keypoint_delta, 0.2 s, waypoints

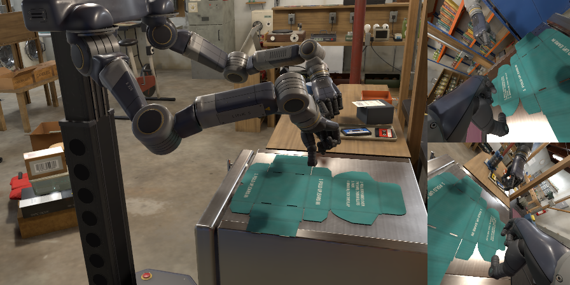R 241 427 961, 21 98 -5, 51 -6 86, 31, tips 16 15 108, 16 79 108, 6 44 74, -10 41 66, -22 39 60. L 327 428 1246, 20 98 -7, 4 6 100, 31, tips 16 -15 108, 16 -79 108, 6 -44 74, -10 -40 66, -22 -39 59. Base. Camera 1438, -2 36 93, 100 5 0

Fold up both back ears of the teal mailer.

R500520500498501495502500503t500500499i500500500m500500500r500500500l500499500 L500520500501500504501500495t500500500i500500500m500500500r500500500l501500500
